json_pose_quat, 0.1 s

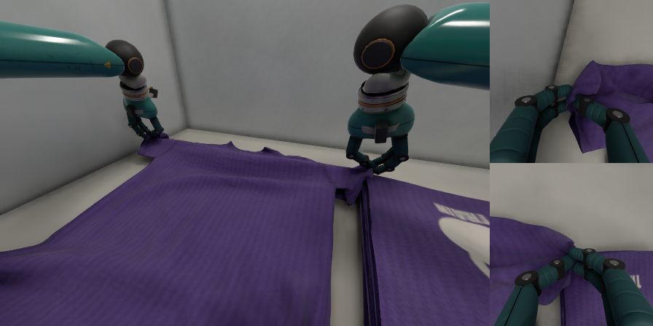R 546 -207 78, 25 -37 -90, -31 -91 28, 0, tips 0 -5 143, 12 5 145, -12 6 146. L 658 421 65, 33 28 -90, 2 -96 -28, 0, tips 0 5 142, 12 -7 144, -12 -6 144. Base. Head 10 30. Camera 197 16 259, 85 15 -50, 17 -99 0
{"right": {"position": [0.546, -0.207, 0.078], "rotation": [0.169, 0.964, -0.135, 0.153], "gripper": 0.000, "thumb": [0.000, -0.005, 0.143], "index": [0.012, 0.005, 0.145], "middle": [-0.012, 0.006, 0.146]}, "left": {"position": [0.658, 0.421, 0.065], "rotation": [0.143, -0.975, 0.014, -0.167], "gripper": 0.000, "thumb": [0.000, 0.005, 0.142], "index": [0.012, -0.007, 0.144], "middle": [-0.012, -0.006, 0.144]}, "base": [0.000, 0.000, 0.000], "head": [0.173, 0.525]}

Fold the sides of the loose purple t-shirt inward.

{"right": {"thumb": [0.000, 0.006, 0.138], "index": [0.012, -0.003, 0.141], "middle": [-0.012, -0.003, 0.141]}, "left": {"position": [0.658, 0.423, 0.065], "rotation": [0.144, -0.975, 0.013, -0.169], "thumb": [0.000, -0.018, 0.128], "index": [0.012, 0.013, 0.134], "middle": [-0.012, 0.013, 0.134]}, "head": [0.173, 0.524]}
